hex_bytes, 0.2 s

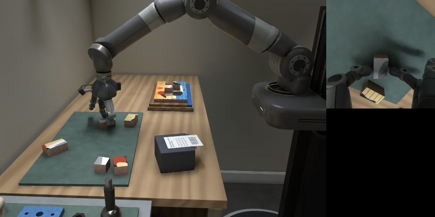R -229 485 1097, -2 100 3, -45 -4 89, 41, tips 0 -33 158, 30 122 159, 0 31 161, -30 122 159. Base. Camera 527, 0 37 93, 100 0 0

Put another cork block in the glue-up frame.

800800800800800800CF380084A8008007F180F8007B28018007F180F800800800
